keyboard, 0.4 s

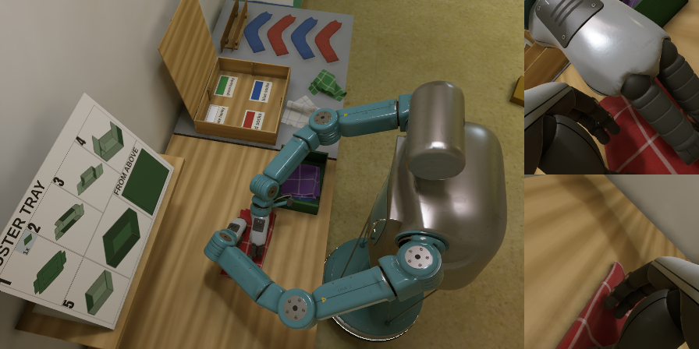R -9 1224 475, 0 100 0, -26 0 -97, 46, tips 15 16 124, 21 78 125, 4 78 125. L -78 1224 495, 1 100 2, -26 2 -97, 46, tips 15 -16 124, 22 -77 125, 4 -77 125. Base. Camera 1256, 0 85 52, 100 0 0

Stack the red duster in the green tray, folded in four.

R> d1 f15 x1 L> d1 f15
